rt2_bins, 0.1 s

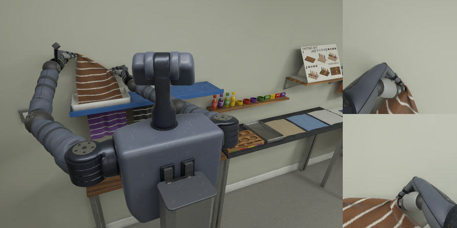R 852 52 1478, 66 75 -5, 70 -58 41, 0, tips 14 41 126, 16 53 126, 6 45 63, -10 43 56, -22 42 51. L 838 242 1587, 62 -77 -14, -77 -56 -31, 0, tips 14 -41 125, 17 -52 126, 6 -45 63, -11 -43 56, -22 -42 51. Base. Camera -455 174 1816, 83 -32 -45, -37 -93 -1

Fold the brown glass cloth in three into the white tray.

0 130 128 123 128 128 127 255 128 128 128 128 128 128 128 128 128 128 128 128 128 128 128 131 128 123 128 128 128 255 128 128 128 128 128 128 128 128 128 128 128 128 128 128 128 128 128 128
